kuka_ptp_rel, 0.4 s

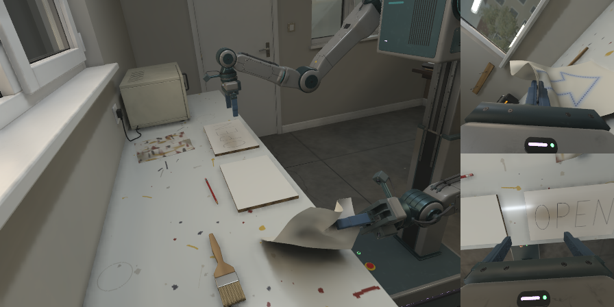R joints 48 0 68 0 -116 0, 725 -239 184, 0 0 -100, 0 -100 0, 110. L joints 0 28 84 24 10 -51, 657 466 121, 100 3 9, 9 -57 -82, 2. Torso joints 915. Camera 949 892 565, -15 -88 -45, -97 22 -11

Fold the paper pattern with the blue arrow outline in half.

L: PTP_REL {A1 0.05, A2 1.44, A3 -1.94, A4 -3.73, A5 1.17, A6 20.55}
L: GRIP(0.0)
